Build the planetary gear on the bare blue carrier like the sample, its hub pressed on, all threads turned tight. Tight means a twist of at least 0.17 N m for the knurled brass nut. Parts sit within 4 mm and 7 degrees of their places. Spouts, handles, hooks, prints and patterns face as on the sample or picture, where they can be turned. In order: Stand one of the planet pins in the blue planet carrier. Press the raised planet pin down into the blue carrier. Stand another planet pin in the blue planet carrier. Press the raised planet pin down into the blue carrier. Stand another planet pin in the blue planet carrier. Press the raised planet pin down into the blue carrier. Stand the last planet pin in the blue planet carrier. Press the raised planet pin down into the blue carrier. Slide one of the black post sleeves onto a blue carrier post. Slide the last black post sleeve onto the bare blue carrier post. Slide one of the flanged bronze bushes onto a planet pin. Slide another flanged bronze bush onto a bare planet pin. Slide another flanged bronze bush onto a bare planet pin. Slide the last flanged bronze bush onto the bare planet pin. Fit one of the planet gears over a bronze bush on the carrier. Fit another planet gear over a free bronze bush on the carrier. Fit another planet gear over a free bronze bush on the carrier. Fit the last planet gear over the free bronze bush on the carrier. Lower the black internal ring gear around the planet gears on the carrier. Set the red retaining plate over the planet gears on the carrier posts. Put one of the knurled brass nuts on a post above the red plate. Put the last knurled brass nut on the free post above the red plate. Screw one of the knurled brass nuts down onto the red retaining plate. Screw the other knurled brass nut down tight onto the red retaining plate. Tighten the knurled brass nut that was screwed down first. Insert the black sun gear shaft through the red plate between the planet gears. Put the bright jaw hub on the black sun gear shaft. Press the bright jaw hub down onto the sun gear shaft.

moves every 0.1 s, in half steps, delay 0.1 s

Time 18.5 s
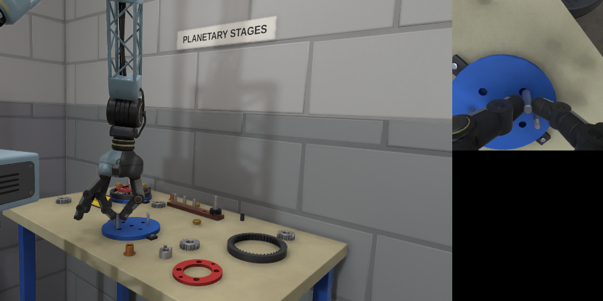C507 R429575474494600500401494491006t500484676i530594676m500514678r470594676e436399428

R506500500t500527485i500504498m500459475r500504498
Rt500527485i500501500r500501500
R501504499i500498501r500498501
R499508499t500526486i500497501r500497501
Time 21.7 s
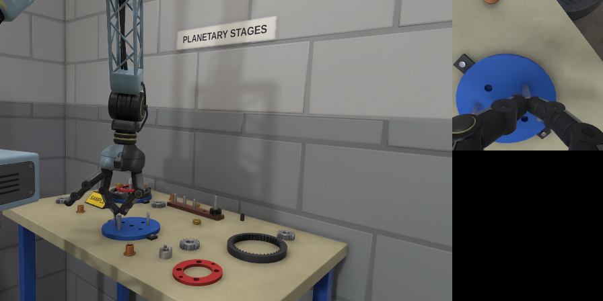C507 R430571474494600500401494491000t500489676i530622659m500508679r470622659e437397425

R499518501i500492506m500494498r500492506
R499518499i500495504r500495504
R499522499t500506498i500495504m500491497r500495504
R500524500i500495503r500495503
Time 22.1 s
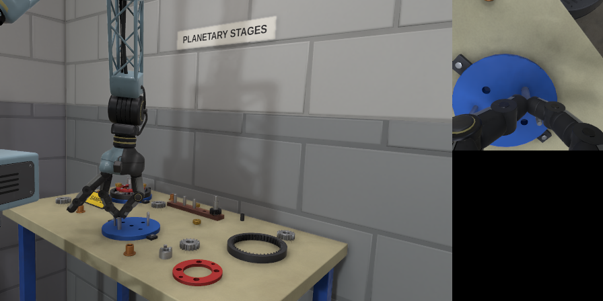C507 R430574474494600499401494491000t500489676i530615665m500508678r470615665e437399428

R501520501i500497502r500497502
R501522501i500497501r500497501
Ri500497502r500497502
hold
hold
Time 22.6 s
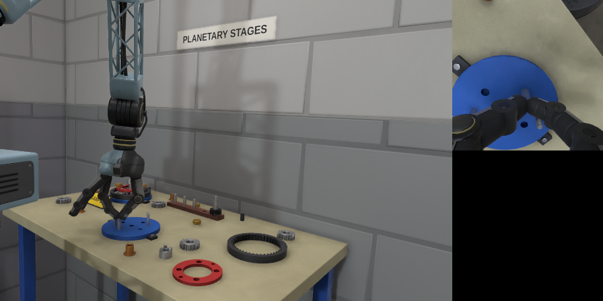C507 R430575474494600500401494491000t500489676i530608669m500508677r470608669e437399428

R500524500
R500526500
hold
R501526501
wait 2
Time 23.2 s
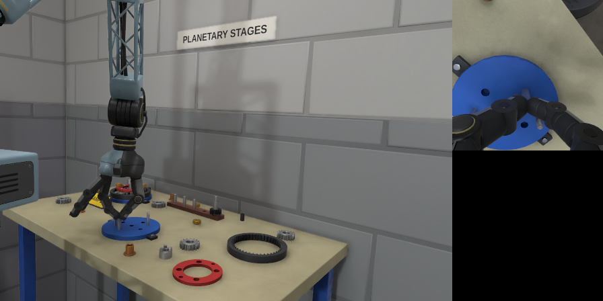C507 R430575474494600500401494491000t500489676i530608670m500508676r470608670e437399428

R500512500
R500494500t500504499m500493499
R500462503t500501499m500497499
R504430510t500498500i500504497m500502499r500504497
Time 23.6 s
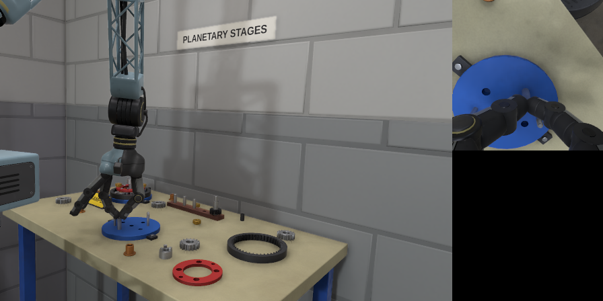C507 R430572474494600499401494492000t500489676i530608670m500508678r470608670e437397425

R517428542t500495500i500510493m500506500r500510493
R531452578t500492500i500513491m500510500r500513491
R540478602t500489500i500511492m500512501r500511492
R541492606i500507494m500508500r500507494
